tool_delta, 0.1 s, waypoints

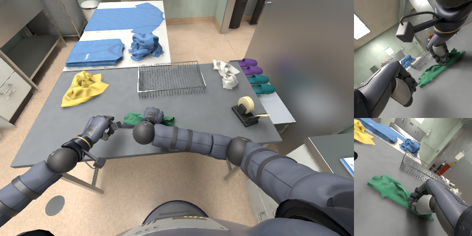R -119 568 385, -7 97 25, 10 -24 97, 0, tips 15 41 124, 21 55 126, 4 54 125, -13 55 122, -29 57 110. L -257 530 336, 19 82 54, -27 57 -78, 0, tips 21 -44 80, 18 -45 124, 6 -44 74, -10 -40 66, -22 -39 60. Base. Head -6 54. Camera 1439, 0 81 58, 100 0 0

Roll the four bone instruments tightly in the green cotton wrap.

R500497499501501500528t500485500i500512499m500515500r500513500l501512499 L500500500500500500500t500500500i500498501m500500500r500500501l500501500 B500500500 E499500
